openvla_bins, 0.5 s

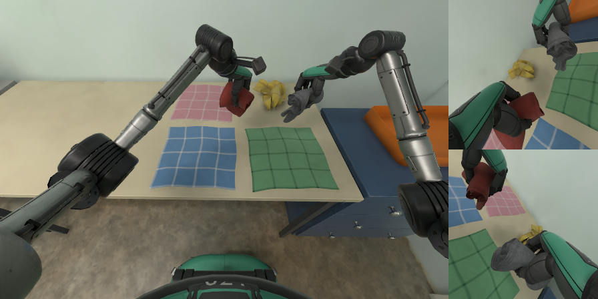R 262 -163 549, 0 61 79, -49 -69 54, 15, tips 15 32 125, 21 62 126, 4 61 125, -13 57 122, -28 57 109. L 50 -164 547, 0 61 79, -58 65 -50, 13, tips 14 -28 125, 21 -57 126, 4 -56 126, -13 -52 123, -28 -52 109. Base. Head 0 45. Camera 1285, 0 -61 -79

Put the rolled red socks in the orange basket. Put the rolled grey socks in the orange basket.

128 128 128 128 128 128 0 128 128 128 128 128 128 128 128 128 128 128 128 128 128 128 128 128 128 128 128 128 0 128 128 128 128 128 128 128 128 128 128 128 128 128 128 128 127 107 128 128 128
